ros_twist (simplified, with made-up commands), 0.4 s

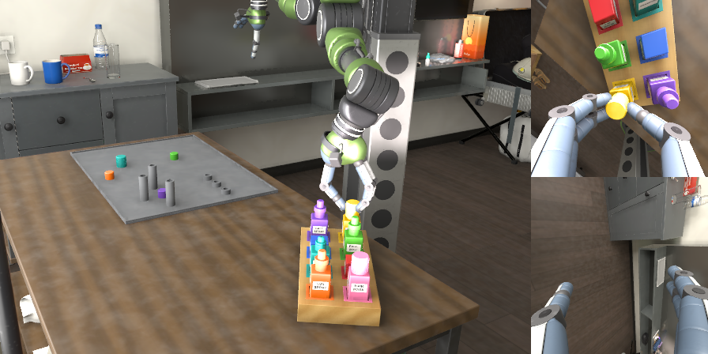R 225 -539 275, 26 -58 -77, 31 -71 63, 126, tips 0 -75 146, 12 74 147, -12 74 147. L 121 599 111, -17 11 -98, 84 -51 -21, 18, tips 0 17 144, 12 -19 146, -12 -18 146. Base. Camera 430 1628 574, -12 -92 -36, -99 12 2

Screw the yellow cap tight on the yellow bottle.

right_twist: {linear: {x: 0.000, y: 0.000, z: 0.000}, angular: {x: 0.00, y: 0.00, z: 0.00}}
right_gripper: {position: 0.126}
right_thumb: {thumb_x: 0.000, thumb_y: 0.000, thumb_z: 0.000}
right_index: {index_x: 0.000, index_y: 0.000, index_z: 0.000}
right_middle: {middle_x: 0.000, middle_y: 0.000, middle_z: 0.000}
left_twist: {linear: {x: -0.006, y: -0.003, z: -0.001}, angular: {x: -0.01, y: 0.00, z: -2.05}}
left_gripper: {position: 0.003}
left_thumb: {thumb_x: 0.000, thumb_y: 0.003, thumb_z: 0.001}
left_index: {index_x: 0.000, index_y: -0.001, index_z: 0.002}
left_middle: {middle_x: 0.000, middle_y: -0.003, middle_z: 0.001}
cmd_vel: {linear: {x: 0.000, y: 0.000}, angular: {z: 0.000}}
